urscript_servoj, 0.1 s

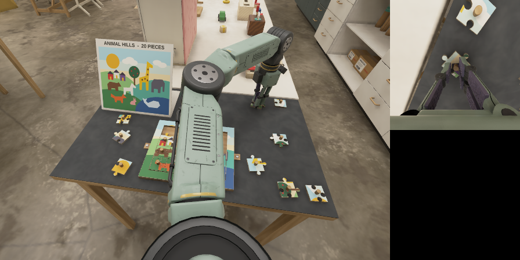R joints -14 99 98 56 78 89 19, 873 -164 28, 0 0 -100, -87 -49 0, 18. Torso joints 582. Base. Camera 233 12 529, 65 10 -75, 15 -99 0
servoj([-0.2361, 1.7318, 1.7051, 0.9742, 1.3619, 1.5513, 0.3369])
rq_move(218)
set_torso([0.582])
set_base([0.000, 0.000, 0.0000])

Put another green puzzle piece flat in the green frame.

rq_move(254)
